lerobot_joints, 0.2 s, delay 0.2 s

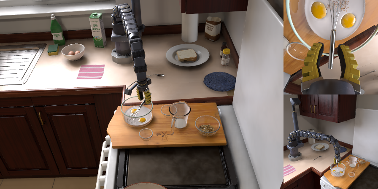R joints -23 29 6 0 1 31 -124, 581 145 1041, 0 3 -100, -72 -70 -3, 30. Camera 1661 222 1929, -78 -6 -62, -2 100 -7
{"j1.pos": -22.7, "j2.pos": 29.1, "j3.pos": 6.4, "j4.pos": 0.1, "j5.pos": 1.2, "j6.pos": 30.6, "j7.pos": -124.4, "grip.pos": 34}

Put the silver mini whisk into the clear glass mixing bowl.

{"j1.pos": -25.2, "j2.pos": 23.7, "j3.pos": 4.7, "j4.pos": 5.3, "j5.pos": -10.4, "j6.pos": 27.4, "j7.pos": -117.3, "grip.pos": 52}
